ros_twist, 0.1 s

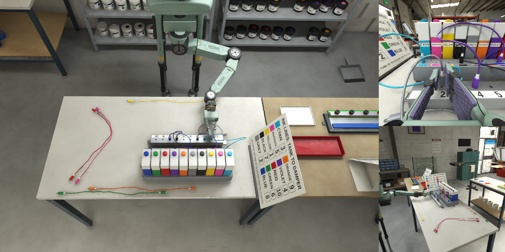R 857 171 74, 99 -2 -10, -2 -100 0, 12. Base. Camera 1596 -20 1434, -51 4 -86, 3 100 3

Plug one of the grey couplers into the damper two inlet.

twist: {linear: {x: 0.004, y: 0.003, z: -0.069}, angular: {x: -0.01, y: 0.15, z: -0.01}}
gripper: {position: 0.000}
cmd_vel: {linear: {x: 0.000, y: 0.000}, angular: {z: 0.00}}
